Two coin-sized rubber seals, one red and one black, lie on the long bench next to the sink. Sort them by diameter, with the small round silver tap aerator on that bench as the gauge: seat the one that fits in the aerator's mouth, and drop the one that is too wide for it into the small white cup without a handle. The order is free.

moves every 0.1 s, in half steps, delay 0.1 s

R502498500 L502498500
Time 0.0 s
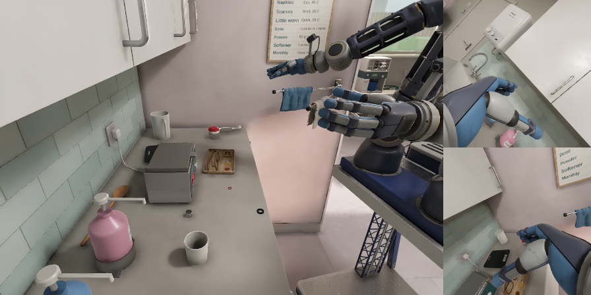C525 R547536483407536489491509599081t513490603i518589604m503590605r489590602e662487434 L545525346414483548549499587081t513510603i518411604m503411605r489410602e651483378

Lm500501500
Li498500500m500516499r500509501
Li496500500m500537488r500536496
Li496500500m501548468r502554473
Li497500500m502537463r502545457
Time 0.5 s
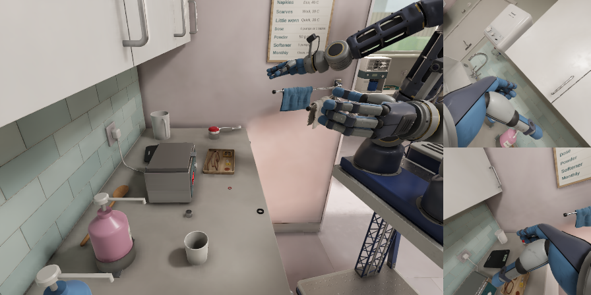C525 R547536483407536489491509599081t513490603i518589604m503590605r489590602e662487434 L545525346414483548549499587074t513510603i515411604m503437600r489432602e651483378

Lm502517472r502523461
hold
Lm500502494r500501493
Lt500499500i500501500m500500496r500499495
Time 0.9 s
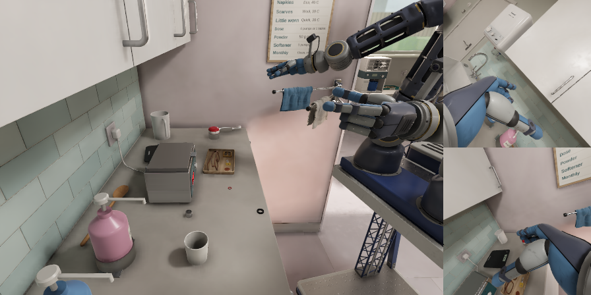C525 R547536483407536489491509599081t513490603i518589604m503590605r489590602e662487434 L545525346414483548549499587061t513510603i513411604m505463566r491467560e651483378

L503504505496502499500t500492501i499509500
L501512513492504498500t500488496i500512495
L499526522485508494500t500485490i500515488m500500499
L496540534478514491500t500487487i500512488
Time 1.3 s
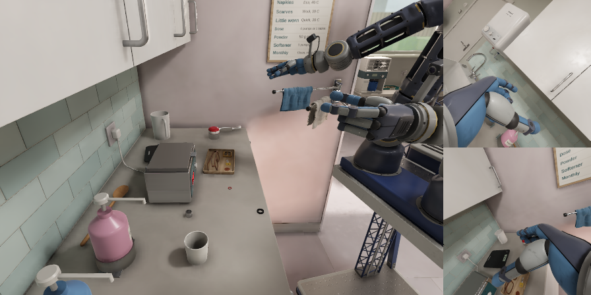C525 R547536483407536489491509599081t513490603i518589604m503590605r489590602e662487434 L545527348415486551551502586045t513501603i513423602m505463563r491466555e650483378

L494550542472516489500t500490490i500510492
L492554543470518489500t500496498i500499500
L491554545468518486500t500493499i501506498m500500499r500500499
L493552546468518486500t500498499i500502499m500501500r501500500
